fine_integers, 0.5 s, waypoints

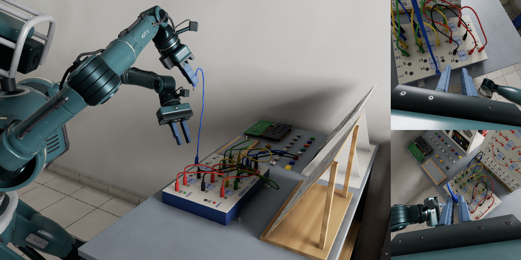R 542 -49 360, 54 16 -82, 28 -96 0, 11. L 524 3 146, 19 -62 -76, -96 -29 -1, 22. Base. Camera 314 -1067 600, 21 91 -36, 97 -23 0
54216,-4904,36023,-28907,-4133,-8957,1137,52441,315,14628,21029,-15698,7785,2243,0,0,0

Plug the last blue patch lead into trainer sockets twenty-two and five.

54210,-4899,36034,-28905,-4133,-8964,22,52451,291,14619,21029,-15699,7786,2243,5,15,-1
